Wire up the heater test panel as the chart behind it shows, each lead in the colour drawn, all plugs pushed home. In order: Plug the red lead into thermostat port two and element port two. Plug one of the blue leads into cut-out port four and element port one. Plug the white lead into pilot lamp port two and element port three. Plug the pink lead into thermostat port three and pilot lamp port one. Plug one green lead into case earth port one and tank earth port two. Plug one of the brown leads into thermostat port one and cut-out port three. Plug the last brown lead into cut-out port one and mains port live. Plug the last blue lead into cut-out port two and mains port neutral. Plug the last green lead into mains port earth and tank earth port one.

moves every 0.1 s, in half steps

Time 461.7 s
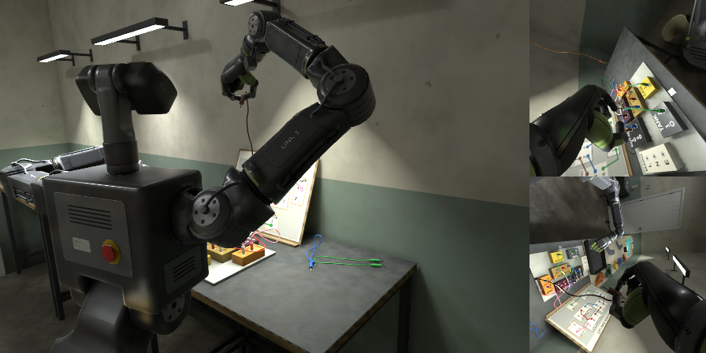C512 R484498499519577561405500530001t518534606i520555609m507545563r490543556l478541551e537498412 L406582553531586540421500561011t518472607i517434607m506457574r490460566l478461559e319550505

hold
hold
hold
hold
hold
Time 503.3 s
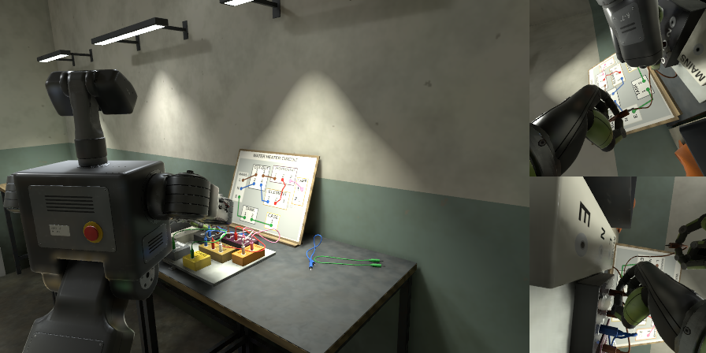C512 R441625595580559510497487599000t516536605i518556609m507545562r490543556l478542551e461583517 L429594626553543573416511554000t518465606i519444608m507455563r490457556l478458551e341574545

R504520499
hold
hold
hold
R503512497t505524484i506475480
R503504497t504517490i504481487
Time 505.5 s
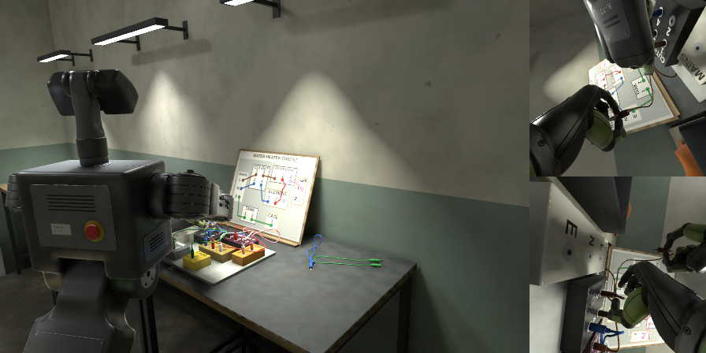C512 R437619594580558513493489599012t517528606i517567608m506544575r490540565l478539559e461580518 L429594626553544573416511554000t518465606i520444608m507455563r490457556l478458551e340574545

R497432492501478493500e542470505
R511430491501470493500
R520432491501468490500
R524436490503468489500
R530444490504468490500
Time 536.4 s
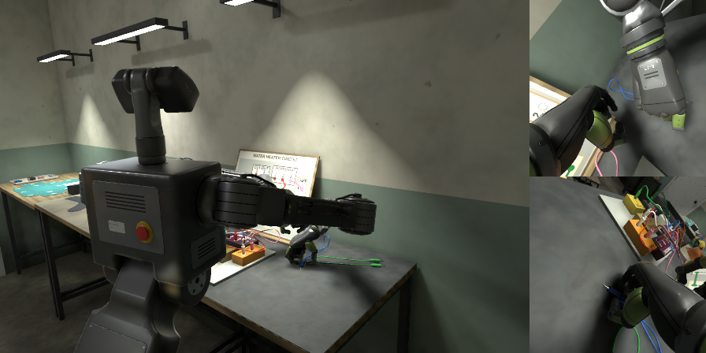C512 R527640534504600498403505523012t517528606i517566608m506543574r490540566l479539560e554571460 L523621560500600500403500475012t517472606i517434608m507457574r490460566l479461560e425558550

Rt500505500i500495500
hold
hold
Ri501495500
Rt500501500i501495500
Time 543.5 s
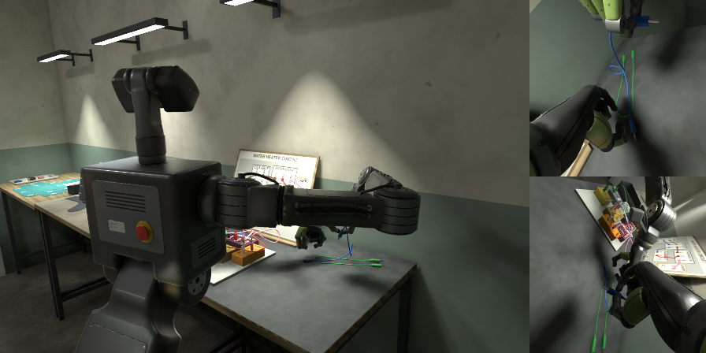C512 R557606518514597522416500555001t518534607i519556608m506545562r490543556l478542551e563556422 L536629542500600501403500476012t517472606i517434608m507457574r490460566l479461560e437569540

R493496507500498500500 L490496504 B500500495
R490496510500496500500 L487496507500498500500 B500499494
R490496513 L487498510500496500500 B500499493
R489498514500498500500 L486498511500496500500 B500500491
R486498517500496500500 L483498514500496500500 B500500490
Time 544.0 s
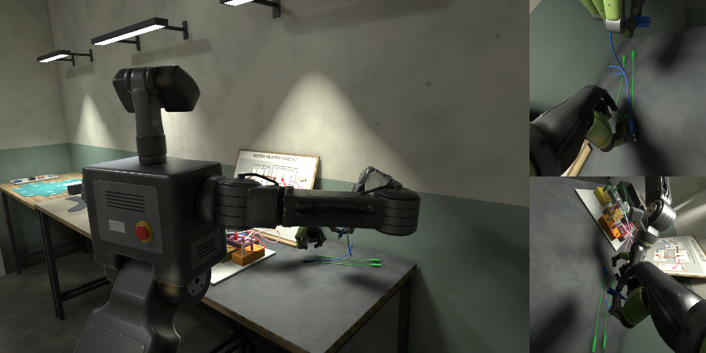C512 R558606518514597522416500555001t518534607i519556608m506545562r490543556l478542551e563556422 L536629542500600500403500475012t517472606i517434608m507457574r490460566l479461560e437569541

R483496520500494500500 L480496517500496500500 B500499489
R483496523500494500500 L479498519500496500500 B500499488
R485498524500494500500 L478498520500494500500 B500499486
R483498526500494500500 L476498521500494500500 B500499485
R479498527501494499500 L475498523500494500500 B500499484
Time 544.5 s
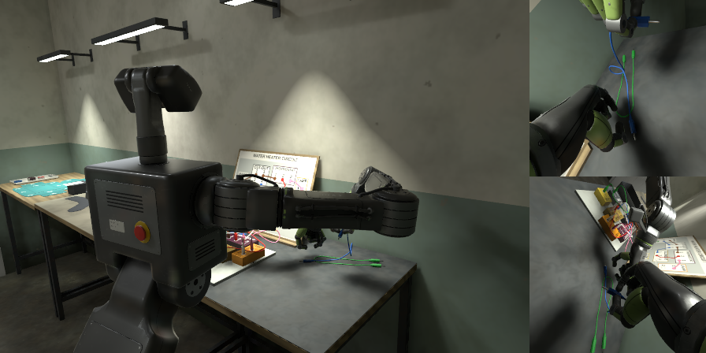C512 R558606518514597522416500554001t518534607i519556608m506545562r490543556l478542551e563557422 L536629542500600500403500475012t517472606i517434608m507457574r490460566l479461560e437569545

R478498531501494499500 L471496524500492500500 B500500483
R476496533500494500500t502511493i501491495 L469496526500492500500 B500499481
R475496534500492500500 L469498529500492500500 B500499481
R478498534500492500500e499496538 L469498529500492500500 B500499480
R476498536500492500500 L468498530500492500500 B500499479
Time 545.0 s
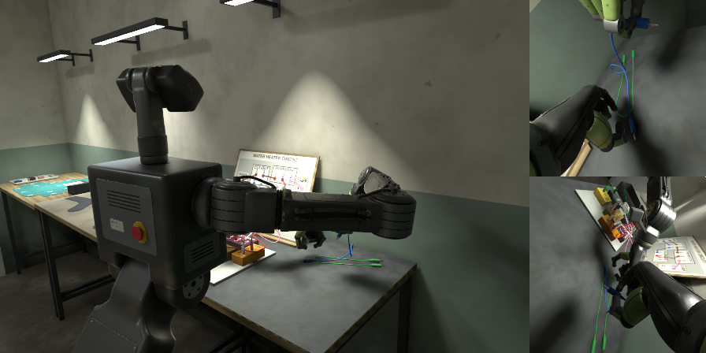C512 R557606518514597522416500555001t519534607i519556608m506545562r490543556l478542551e561557422 L536628542500600500403500475012t517472606i517434608m507457574r490460566l479461560e437569549

R473496538501492499500 L466498531500492500500 B500499478
R472498540501490499500 L465500533500492500500 B500499478
R474496541500490500500 L464498534500490500500e471492521 B500499478
R474496541500492500500 L464498534500490500500 B500499477
R471496541500492500500 L464496534500492500500 B500499476
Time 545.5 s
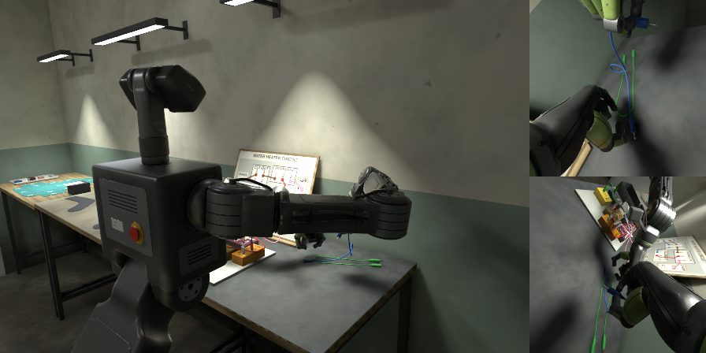C512 R557606518514597522416500555001t519535606i519556608m506545562r490543556l478542551e559558423 L536629542500600500403500475012t517472606i517434608m507457574r490460566l479461560e438568554

R471496541500490500500 L464498534500492500500 B500498476
R472498543501490499500e495494551 L462498536500490500500 B500498476
R472500543501490499500 L464498534499490501500 B500499476
R472498543500490500500 L462498536499490501500 B500499476
R469496543500490500500 L461500537500490500500 B500499476
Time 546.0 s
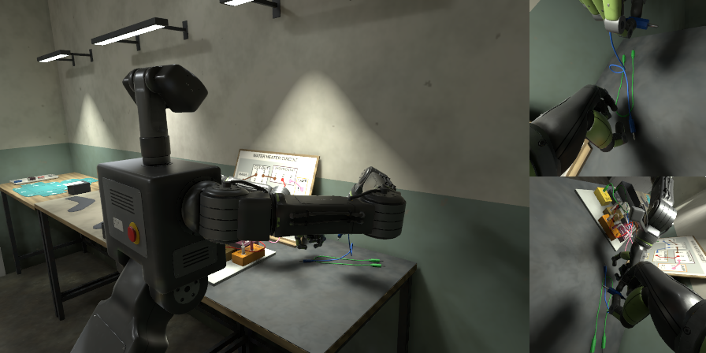C512 R557606518514597522416500554001t519535606i518556608m506545562r490543556l478542551e556558423 L536628542500600500403500475012t517472606i517434608m507457574r490460566l479461560e440568559

R469496543500490500500 L462498536500490500500 B500499476
R472498543500492500500 L464496534500490500500 B499499476
R474498541501492499500 L464498534500490500500e469492517 B499499476
R472498540501490499500 L465498533500492500500 B500499477
R472496540500490500500 L468496533500492500500 B500499477
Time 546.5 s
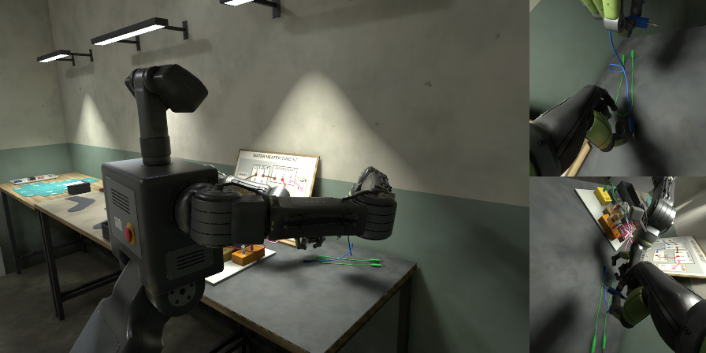C512 R557606518514596522416500555001t519535606i518556608m506545562r490543556l478542551e552559424 L536628542500600500403500475012t517472606i517434608m507457574r490460566l479461560e441567563

R475498540500492500500 L468500533500492500500 B500498478
R475498537500492500500t500510495 L466500531500492500500 B500498479
R475498534500492500500e488494544 L469498529500492500500 B500499479
R476498533500492500500 L471496527500492500500 B500499480
R479496533501492499500 L471496527500492500500 B500499481
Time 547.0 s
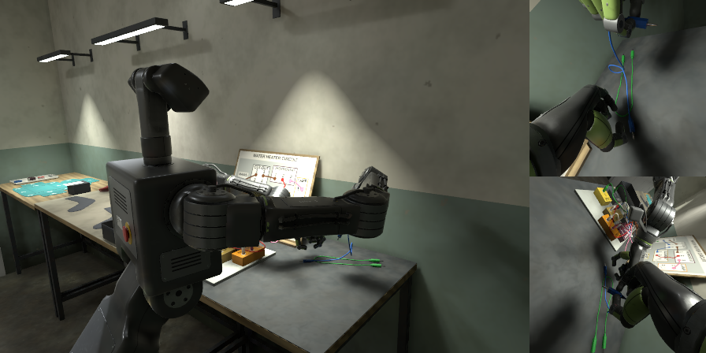C512 R557606518514597522416500555001t518535606i518556608m506545562r490543556l478542551e548558426 L536628542501600500403500476012t517472606i517434608m507457574r490460566l479461560e442567566

R478498531501492499500 L473498527500492500500 B500499482
R480498528500494500500 L475498523500492500500 B500500483
R483498526500494500500 L476498521501494501500 B500500484
R482496524500494500500 L478498520501494501500 B500499485
R483496523500494500500 L479498519500494500500 B500499487
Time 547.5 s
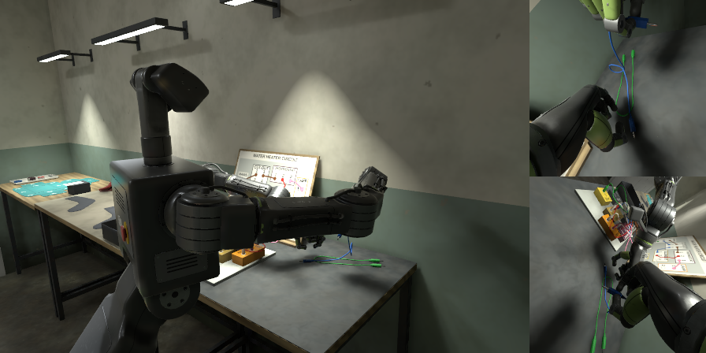C512 R557606518514597521416500555001t518535606i518556608m506545562r490543556l478542551e544558428 L536628542500600500403500475012t517472606i517434608m507457574r490460566l479461560e443566568

R487498519501496499500 L482498516500496500500 B500499488
R487498516501496499500 L483498514500496500500 B500499489
R489498514500496500500 L486498511500496500500e493492504 B500500490
R492498511 L487498510 B500500492
R490496510500498500500 L490498507500498500500 B500500493
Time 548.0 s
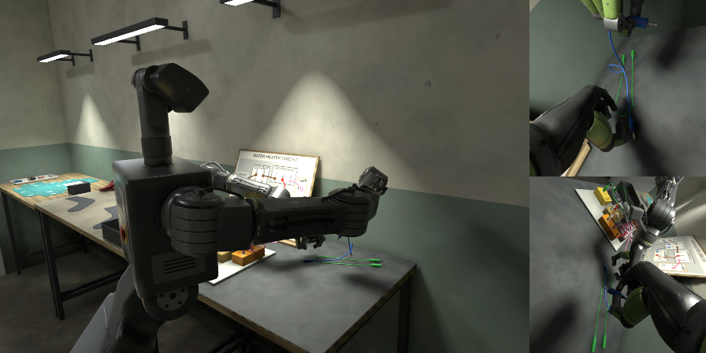C512 R557606518514597521416500555000t518535606i518556608m506545562r490543556l478542551e541558429 L536629542500600500403500476012t517472606i517434608m507457574r490460566l479461560e444565569

R492496506 L492498506 B500499495
R494498503500498500500 L494496503500498500500 B500500496
R496498501 L496496501
R497498500 L497498500 B500500499
hold
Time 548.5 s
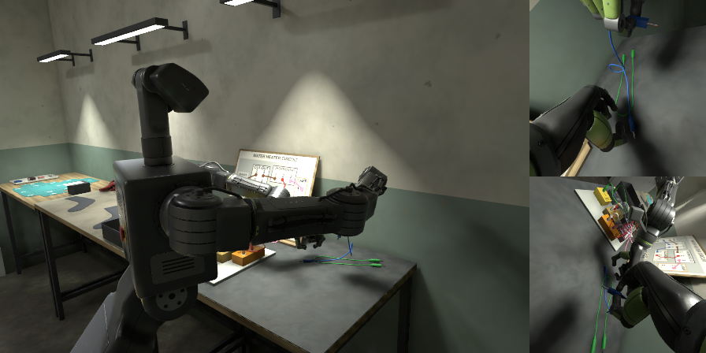C512 R557606518514597521416500555000t518535606i518556608m506545562r490543556l478542551e540558430 L536628542500600500403500475012t517472606i517434608m507457574r490460566l479461560e444565569

hold
hold
hold
hold
hold
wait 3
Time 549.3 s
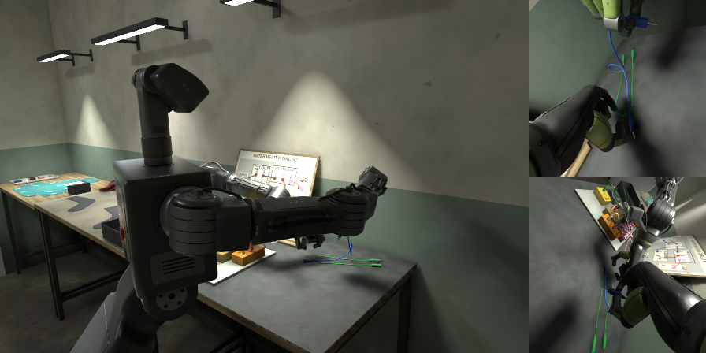C512 R557606518514597521416500555000t518535606i518556608m506545562r490543556l478542551e540558430 L536629542500600500403500475012t517472606i517434608m507457574r490460566l479461560e444565569

L499498499500506500500
L499498499500516500500
L499496499500526500500
Rt499509495i502490493 L500496497500532500500
L500496497500534500500
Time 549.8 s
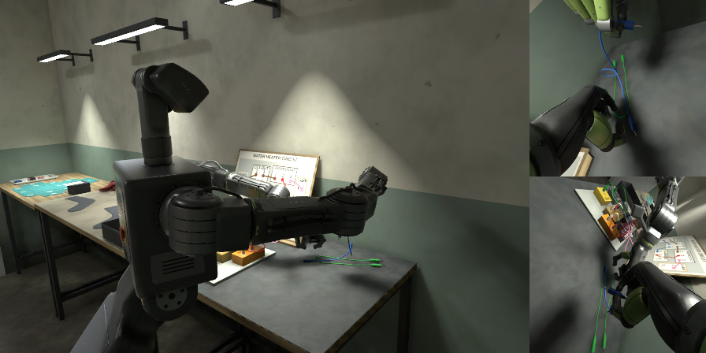C512 R557606518514597521416500555000t518535606i518556608m506545562r490543556l478542551e540558430 L536629542500600500400500497012t517472606i517434608m507457574r490460566l479461560e443564570

L499498499501536499500
L499498499501536499500
L500496497500536500500
L500496497500536500500
L500498497500538500500
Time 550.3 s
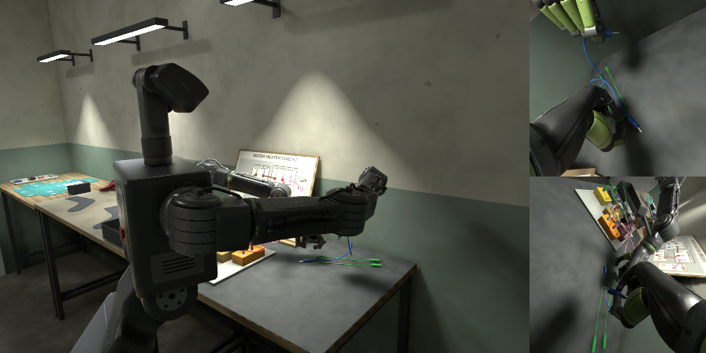C512 R557606518514597521416500555000t517535606i518556608m506545562r490543556l478542551e540558430 L536629542500600500405500531012t517472606i517434608m507457574r490460566l479461560e443563570

L500498497500538500500
L500498497500536500500
L500498497500536500500
L499498496501538499500
L499496496501538499500
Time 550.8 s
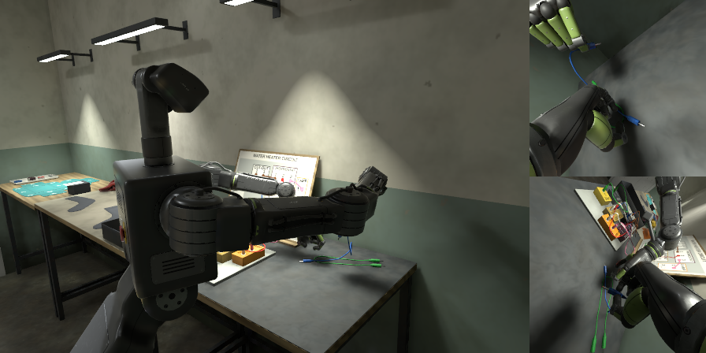C512 R557606518514597521416500555000t517535606i519556608m506545562r490543556l478542551e540558430 L536629542500600500422500562012t517472606i517434608m507457574r490460566l479461560e446566569

L500498497500536500500e525506488
L500498497500536500500
L500496497503538500500
L499498496501538501500
L500498497500536500500
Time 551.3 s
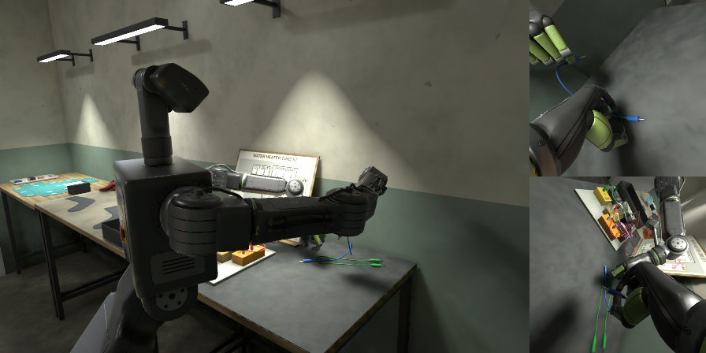C512 R557606518514597521416500555000t517535606i519556608m506545562r490543556l478542551e540558430 L536629541500600500448500585012t517472606i517434608m507457574r490460566l479461560e453568565

L500498497500536500500
L500496497501536499500
L499496496501536499500
L499498496501536501500
L500498497501536501500
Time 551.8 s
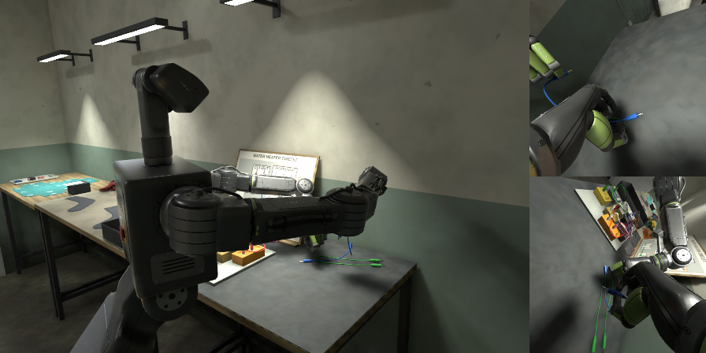C512 R557606518514597521416500555000t517535606i519556608m506545562r490543556l478542551e540558430 L536629541500600500480500598012t517472606i517434608m507457574r490460566l479461560e461569560

L500496497500532500500
L497496497500524500500
L497496497501516501500
L497496497503508500500e517494491
L499498499
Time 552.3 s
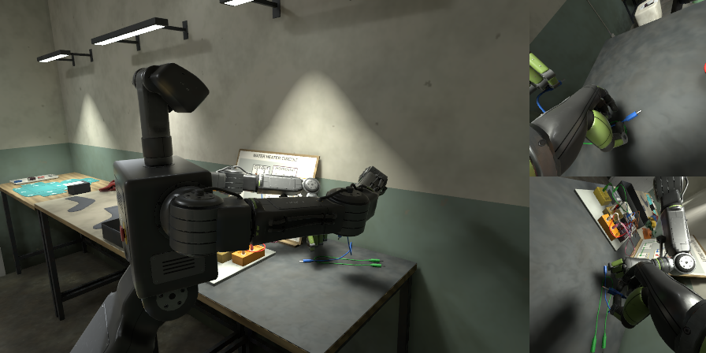C512 R557606518514597521416500555000t517535606i519556608m506545562r490543556l478542551e540558429 L536628541500600501497499600012t517472606i517434608m507457574r490460566l479461560e467568556

L499498499500500500500
hold
L499498496
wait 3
Rt501509496
L499498496
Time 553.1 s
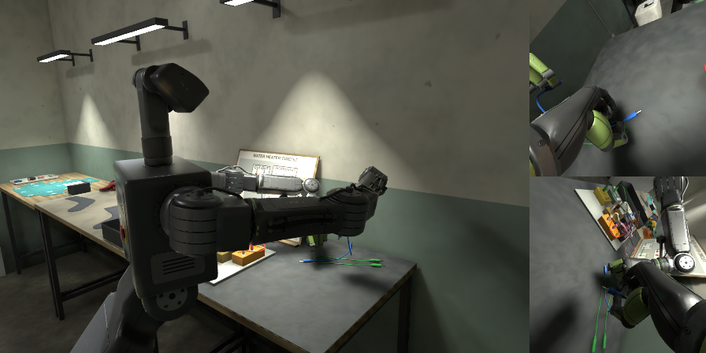C512 R557606518514597521416500555000t517535606i519556608m506545562r490543556l478542551e540558429 L536629541500600500497500600012t517472606i517434608m507457574r490460566l479461560e467568556

hold
hold
hold
hold
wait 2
L497518492500504500500
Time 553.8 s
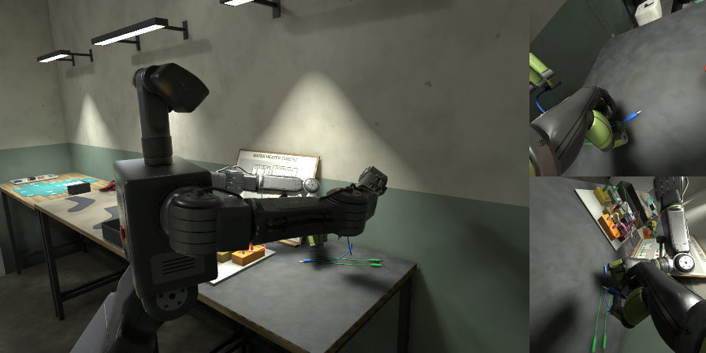C512 R557606518514597521416500555000t517535606i519556608m506545562r490543556l478542551e540558429 L537629541500600500497500600012t517472606i517434608m507457574r490460566l479461560e467568556

L494538486500506500500
L494546486500506500500
L496542490501504499500
L497536494501502499500
L499524496
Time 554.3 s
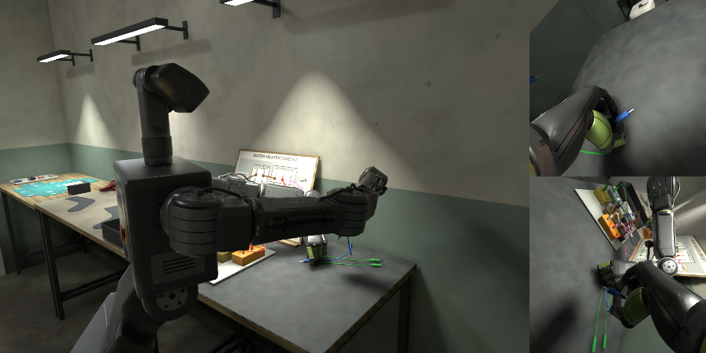C512 R557606518514597521416500555000t517535606i519556608m506545562r490543556l478542551e540558430 L536640538500600500501500600012t517472606i517434608m507457574r490460566l479461560e469574552

L499510499
L497504500
R499498499
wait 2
L499500499t501500500
L499496499t500495500i500504501
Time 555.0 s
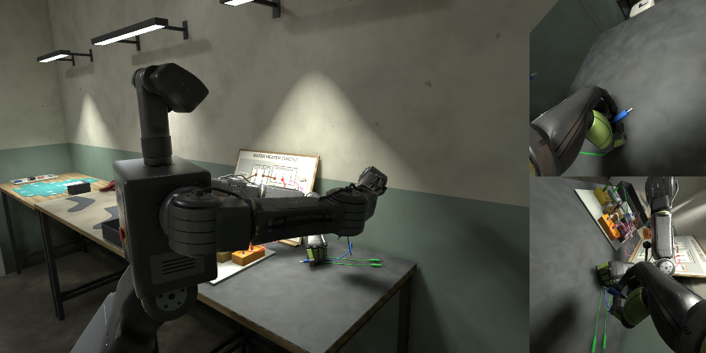C512 R557606518514597521416500555000t517535606i519556608m506545562r490543556l478542551e540558430 L536641538500600500501500600011t517472606i518434607m507457574r490460566l479461560e469575552

hold
L497496500t500496500i500504500
Lt500498500i500505500
hold
Lt500498500i500505500
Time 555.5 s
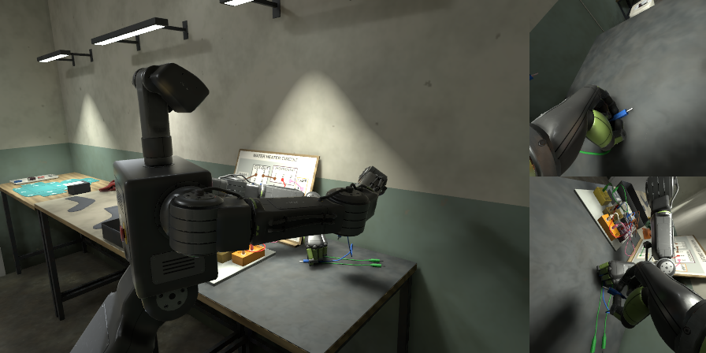C512 R557606518514597521416500555000t517535606i519556608m506545562r490543556l478542551e540558430 L536641538500600500501500600003t517467606i518441608m507457574r490460566l479461560e469575552

Lt500498500i500505500
Lt501500500i500501500
Lt500500499i500501499l500500499
Lt501497497i501503497m500500497r500500497l500500498
Lt500495497i501505497l501500497
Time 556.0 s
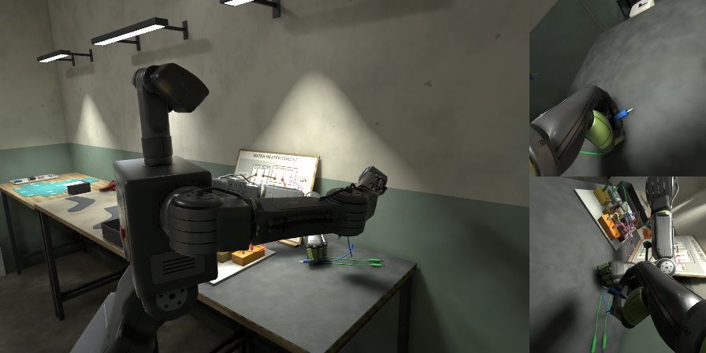C512 R557606518514597521416500555000t517535606i519556608m506545562r490543556l478542551e540558430 L536641538500600500501500600001t518466606i518443607m507457573r490460565l479461559e469575552

L497500497m500500497r500500497
L499504496t500495498i501506498m500500497r500500497l501499497
Lm500500497r500500497
Lm500500497r500500497l500500498
L499502499m500500497r500500497l500500498
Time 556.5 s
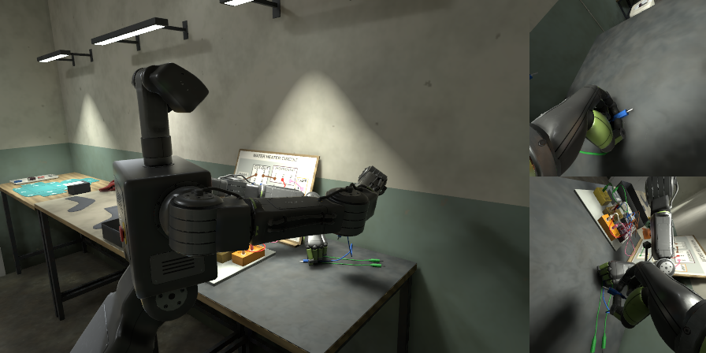C512 R557606518514597521416500555000t517535606i519556608m506545562r490543556l478542551e540558430 L536641538500600500501500600000t517465605i519444607m507457568r490460561l479460555e469575552

hold
Lm500500497r500499497l500499498
hold
L499494499t501493497i501507497m500499498l500499498e504492499
L499476499t501492496i501508496r500499499e500484506
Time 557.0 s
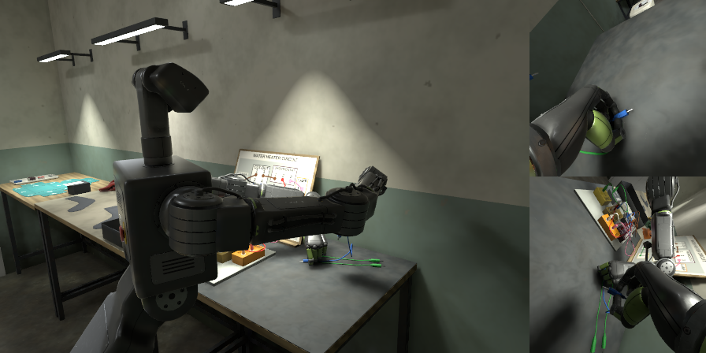C512 R557606518514597521416500555000t517535606i519556608m506545562r490543556l478542551e540558430 L536640538500600500501500600000t518465606i519444607m507456564r490459557l478459552e469574552

L500452497499500496500t501491496i502509496m500499499l500499499e493478516
L501428496498502490500r499498499e482470524
L506410494497502483500e478466528
L508402494497502477500e473466530
L511400497496502473500e473468527
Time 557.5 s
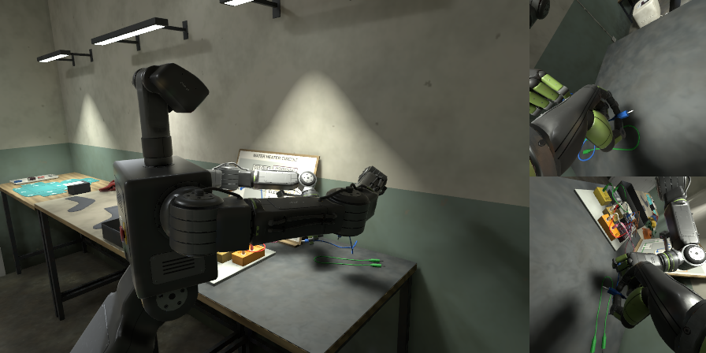C512 R557606518514597521416500555000t517535606i519556608m506545562r490543556l478542551e540558430 L539619538515599498503501600000t517465606i520444608m507455563r490457556l478458551e463566560

L513398496494504472500e475466523
R499494496501502499500 L513398496496504473500
R499488496504508499500 L513398496496502473500
R500476494507518496500 L511396494494502472500
R497466494508526494500 L511398494494502472500
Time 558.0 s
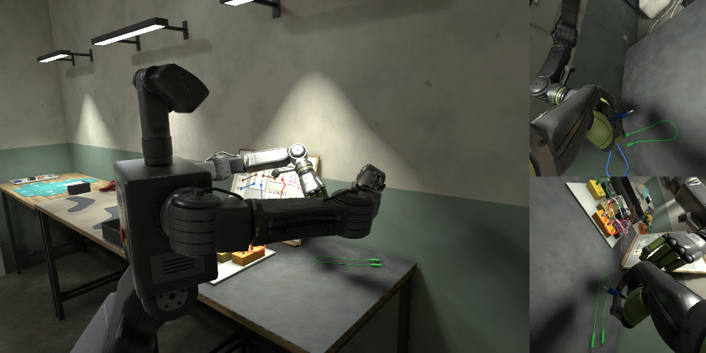C512 R558602518519596523422500563000t517535606i519556608m506545562r490543556l478542551e542558425 L543590538541591493506504600000t517465606i520444608m507455563r490457556l478458551e456558565

R499458493511530494500 L513398496494502472500e490472507
R499456493513532493500 L514398497496502473500
R497454494513534490500 L514398494494502472500
R497458494513534490500 L514402494494502472500
R499456496511534489500e505460472 L524406496495502470500
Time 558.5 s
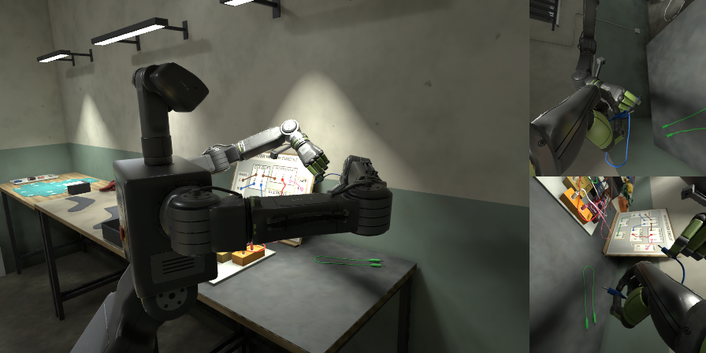C512 R558591517534590526445497583000t517535606i519556608m506545562r490543556l478542551e546551411 L548562537563576489510507599000t517465606i520444608m507455563r490457556l478458551e454551567

R499456496510534490500e501450476 L541412493493502468500
R499456496510534490500 L558428490491502466500e534488480
R500458494508534489500 L576452488493500468500t503491496i500509494
R500454494507534487500 L588470488494500469500
R499458496506534489500 L588490488494500472500
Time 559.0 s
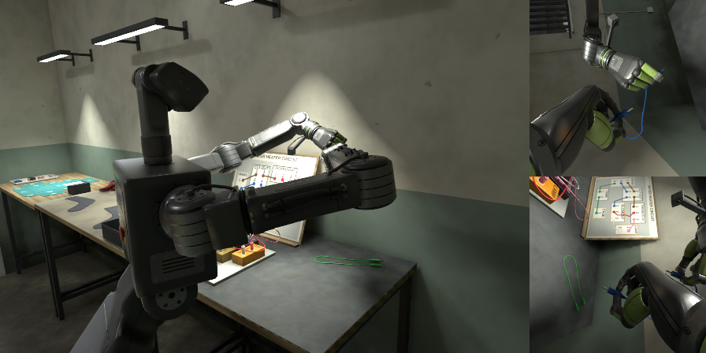C512 R559579516551584519473494596000t517535606i519556608m506545562r490543556l478542551e545537407 L569548535583553483514510599000t519465606i519445608m507455563r490457556l478458551e465549560

R497454497506536486500 L576496488494500477500
R497456494506536486500 L554498491497498483500
R496456496506534486500t501509497i502490493 L528496494498498490500
R497454497503534486500 L508498497
R497454497500536486500 L500498497500500497500
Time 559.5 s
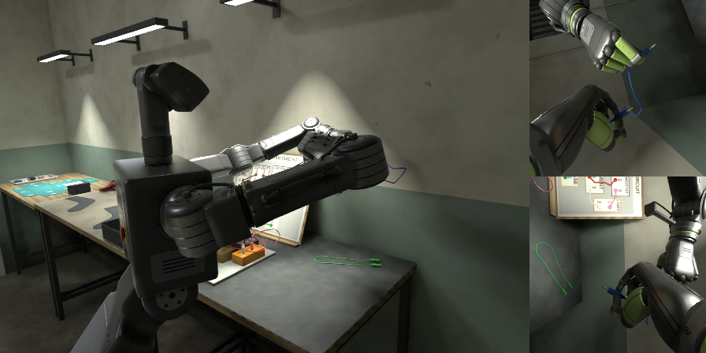C512 R559567515566575503505492600000t517535607i519556608m506545562r490543556l478542551e542529412 L580547534588544482514511598000t519465606i519445608m507455563r490457556l478458551e475549552

R497456497500536486500 L497498497
R497458497500534486500
R499458493498534484500
R500464489498534484500
R500474483497532486500
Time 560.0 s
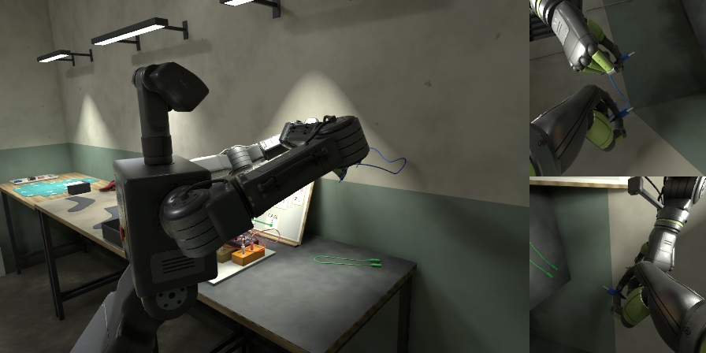C512 R560556513573566480535489593000t517535607i519556608m506545562r490543556l478542551e536520423 L580547534588543482515511598000t519465606i519445608m507455563r490457556l478458551e475550552

R503484480497528489500
R503492480497520492500e485488519
R503496483497512494500
hold
R499498496500502500500 Lt500491496
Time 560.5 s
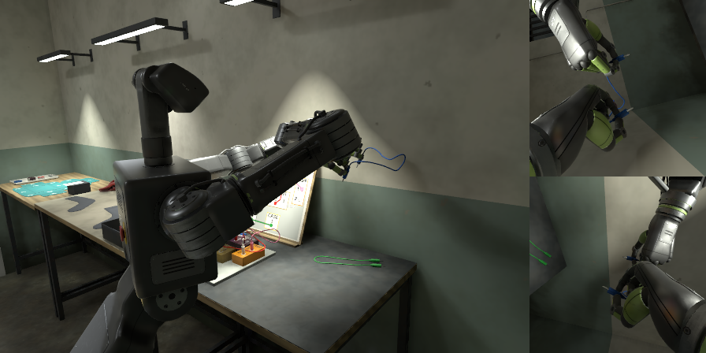C512 R560555509573561469547488588000t517535607i519556608m506545562r490543556l478542551e533518427 L580547534588543482515511598000t519465606i519445608m507455563r490457556l478458551e475550552

hold
hold
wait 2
R500498494
hold
hold
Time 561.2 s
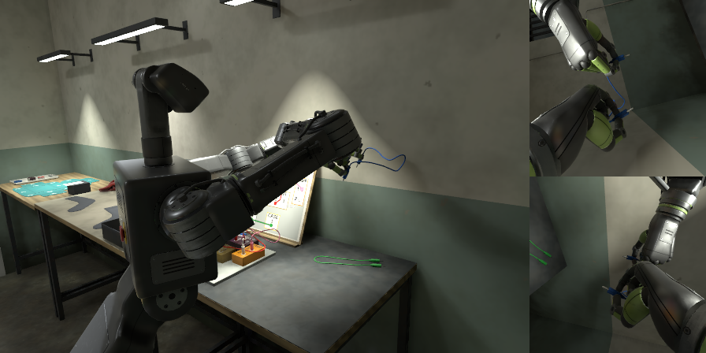C512 R561555509573561469547489587000t517535607i519556608m506545562r490543556l478542551e533518427 L580547534588543482515511598000t518465606i519445608m507455563r490457556l478458551e475550552

hold
B499502502
B497507511
B494514524
B490522538
